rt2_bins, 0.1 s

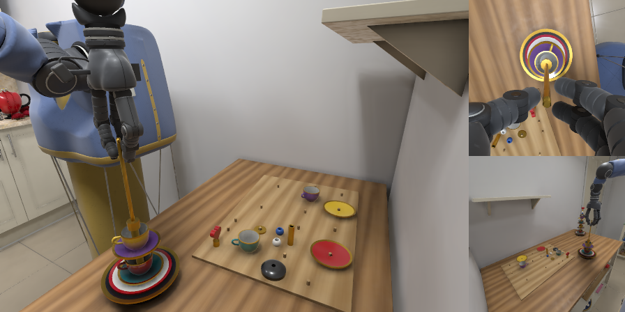R 530 -344 324, -1 0 -100, -97 24 1, 14, tips 0 -19 177, 15 18 178, -15 17 178. Base. Camera 954 -622 475, -50 79 -35, 85 53 -1

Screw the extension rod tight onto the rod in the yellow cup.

0 127 128 128 128 128 165 232 128 128 128 128 128 128 128 128 128 128 128 128
